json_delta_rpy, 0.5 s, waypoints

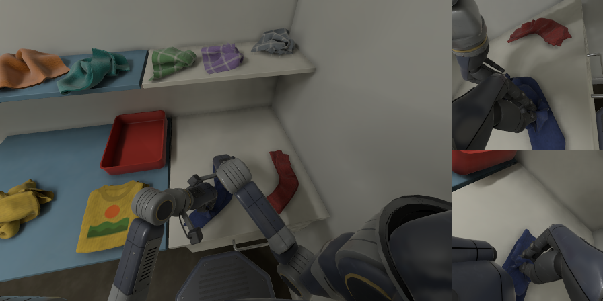R 429 -51 795, 3 0 -100, 100 5 3, 0, tips 14 37 124, 22 50 126, 5 49 126, -13 47 121, -28 49 109. L 320 8 797, 1 -1 -100, -56 83 -2, 0, tips 15 -38 125, 22 -50 126, 4 -48 126, -12 -46 121, -27 -49 110. Base. Head -10 52. Camera 111 -18 1365, 60 -10 -79, -17 -98 0

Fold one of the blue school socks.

{"right": {"position": {"x": -7.7, "y": 0.4, "z": -17.8}, "rotation": {"roll": -0.1, "pitch": -0.3, "yaw": -2.0}, "thumb": {"thumb_x": 6.6, "thumb_y": 42.4, "thumb_z": -23.7}, "index": {"index_x": -3.5, "index_y": -24.7, "index_z": -12.9}, "middle": {"middle_x": 0.2, "middle_y": -12.4, "middle_z": -7.0}, "ring": {"ring_x": 0.0, "ring_y": -0.1, "ring_z": 0.0}, "little": {"little_x": 0.1, "little_y": 0.0, "little_z": 0.0}}, "left": {"position": {"x": -10.6, "y": 7.6, "z": -17.7}, "thumb": {"thumb_x": 5.5, "thumb_y": -41.3, "thumb_z": -23.8}, "index": {"index_x": -3.9, "index_y": 24.9, "index_z": -13.1}, "middle": {"middle_x": 0.7, "middle_y": 12.2, "middle_z": -7.1}, "ring": {"ring_x": 0.0, "ring_y": 0.1, "ring_z": 0.0}, "little": {"little_x": 0.1, "little_y": 0.0, "little_z": 0.0}}}
